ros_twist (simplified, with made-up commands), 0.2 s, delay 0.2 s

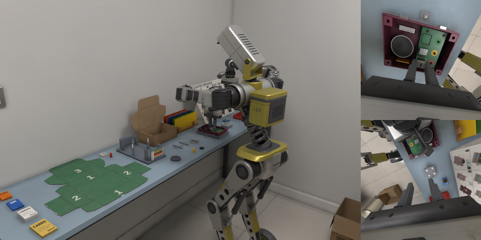R 381 -219 252, 0 0 -100, 100 1 0, 39. L 380 -71 57, 0 0 -100, -98 -20 0, 21. Base. Camera -900 1265 727, 73 -61 -32, -64 -77 0

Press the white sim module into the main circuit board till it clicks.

right_twist: {linear: {x: 0.000, y: 0.000, z: 0.000}, angular: {x: 0.00, y: 0.00, z: 0.00}}
right_gripper: {position: 0.039}
left_twist: {linear: {x: 0.000, y: -0.001, z: -0.021}, angular: {x: 0.00, y: 0.00, z: 0.00}}
left_gripper: {position: 0.000}
cmd_vel: {linear: {x: 0.000, y: 0.000}, angular: {z: 0.00}}
